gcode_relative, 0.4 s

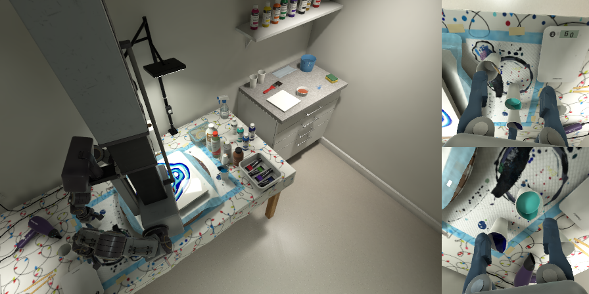R 361 -97 214, -1 -1 -100, 31 95 -1, 72. L 327 118 257, 0 0 -100, 100 4 0, 72. Base. Camera -115 663 1452, -20 -61 -76, -94 35 -3

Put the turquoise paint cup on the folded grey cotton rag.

T1 G91 G1 X12.2 Y20.2 Z-31.2 A0.1 B-0.3 C-0.9 S71.6
T2 G91 G1 X1.9 Y-12.8 Z-18.1 A0.3 B0.0 C-13.0 S72.0
